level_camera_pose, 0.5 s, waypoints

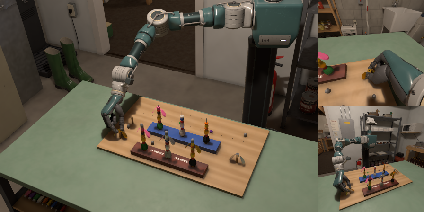R -227 996 1122, 29 84 -46, -85 0 -53, 0, tips 15 35 124, 16 56 125, 6 44 72, -10 40 64, -21 39 58. Base. Camera 1054, -4 62 78, 100 6 0
R443749531529584454415500447000t500500500i500500500m500500500r500500500l500500500 B500500500

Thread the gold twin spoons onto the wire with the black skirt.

R448738531529584454415500447000t502510497i502490497m500500495r500500495l500500496
